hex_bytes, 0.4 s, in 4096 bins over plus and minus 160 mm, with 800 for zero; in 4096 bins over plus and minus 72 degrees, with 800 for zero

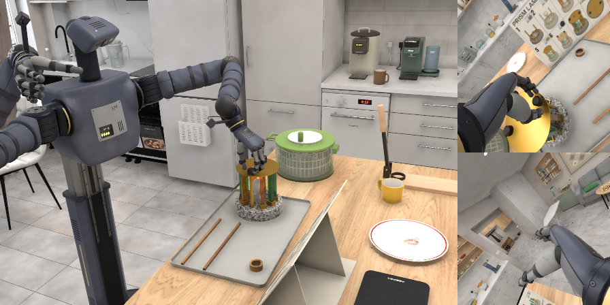R -369 219 960, 92 13 -37, -37 -5 -93, 96, tips 15 -12 123, 21 106 124, 4 106 125, -13 107 122, -28 104 102. L 33 670 1412, 0 100 0, -78 0 63, 33, tips 15 -22 125, 24 -71 125, 6 -71 126, -10 -40 66, -22 -40 59. Camera 866, -2 40 92, 100 6 0

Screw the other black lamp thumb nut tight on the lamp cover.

8008017FF8008008000008008008008008008008008008008008008008008008007FB7FC8058078062F3A6180080080080080080080080080080080080080B80D80B
